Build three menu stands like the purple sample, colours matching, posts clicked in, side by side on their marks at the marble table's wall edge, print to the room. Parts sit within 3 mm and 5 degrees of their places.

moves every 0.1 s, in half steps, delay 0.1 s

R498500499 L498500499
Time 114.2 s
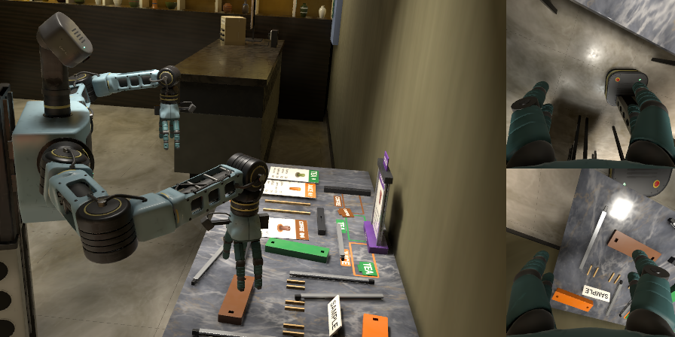C519 R501644500500600500473500596112t519434631i519566631m481566631r481434631e443600453 L436632688500600500527500404112t519566631i519434631m481434631r481566631e361592691

B503501498
B510503493
L497500501 B520507485
B530511477
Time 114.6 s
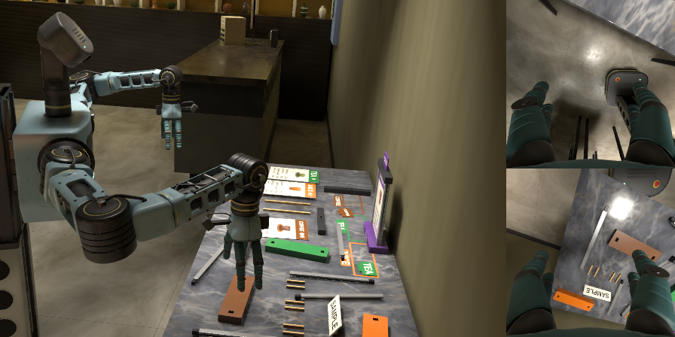C519 R503644500500600500475500597112t519434631i519566631m481566631r481434631e444600454 L441631688500600500526500403112t519566631i519434631m481434631r481566631e367591694

B539514470
B547516465
L502500501 B553517460
B557518457
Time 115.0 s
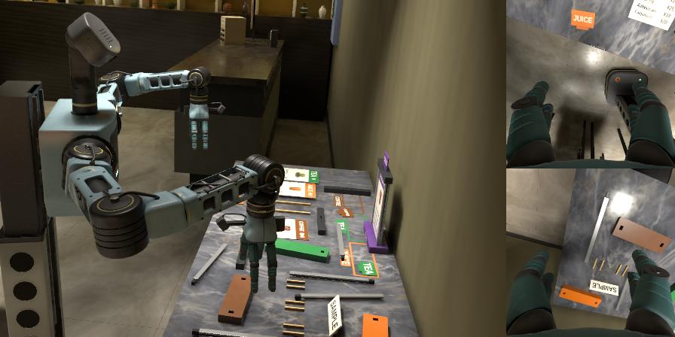C519 R513644499500600500484500599112t519434631i519566631m481566631r481434631e449600458 L469632692500600500516500401112t519566631i519434631m481434631r481566631e396592705

B560519454
B561520454
B560520454
B557519457
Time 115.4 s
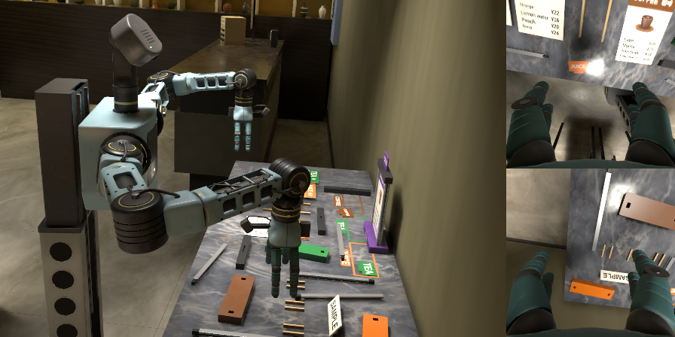C519 R526644495500600500497500600112t519434631i519566631m481566631r481434631e457600463 L508632693500600500503500400112t519566631i519434631m481434631r481566631e436591714

B553517460
B547515465
B539513470
B530511477
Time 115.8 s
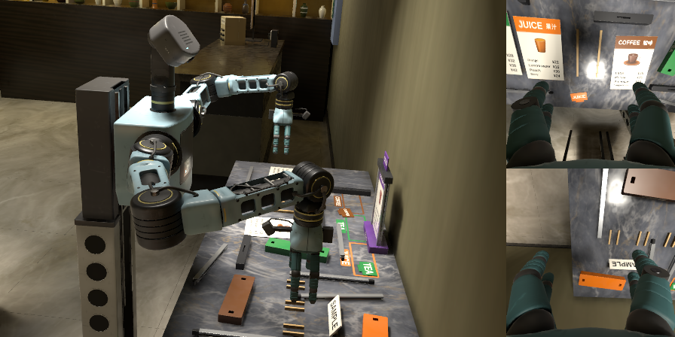C519 R535644491500600500508500600112t519434631i519566631m481566631r481434631e463600466 L539632689499600500492500400112t519566631i519434631m481434631r481566631e469591718

B520507484
B510504492
hold
hold
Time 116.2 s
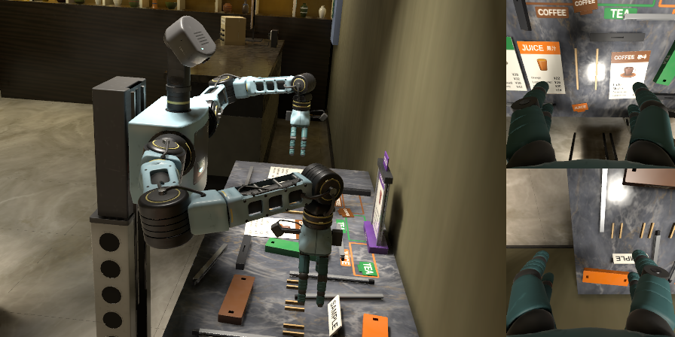C519 R538644489500600500511500599112t519434631i519566631m481566631r481434631e465600467 L547632687500600500489500401112t519566631i519434631m481434631r481566631e479592719

hold
hold
R502500501
hold
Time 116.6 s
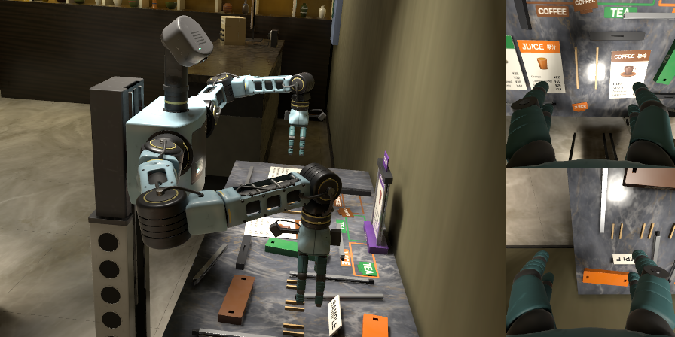C519 R537644489500600500511500599112t519434631i519566631m481566631r481434631e465600467 L547632687500600500489500401112t519566631i519434631m481434631r481566631e478591719

hold
hold
hold
hold
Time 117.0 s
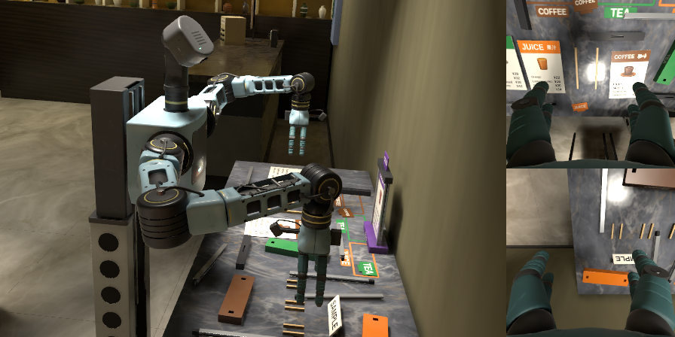C519 R537644489500600500511500599112t519434631i519566631m481566631r481434631e465600467 L547632687500600500489500401112t519566631i519434631m481434631r481566631e478591719

L505502496498504492500t500492500i500509500m500509500r500491500
L519508487492508482500t500492502i500507503m500507503r500493503e509576500
L546524471486514467500t500482504i500528505m500528505r500472505e509598500
L574544454481518452500t500497499i500503499m500503499r500497499e510600494
L593562440479520444500i500498497m500498497r500502497e509592489
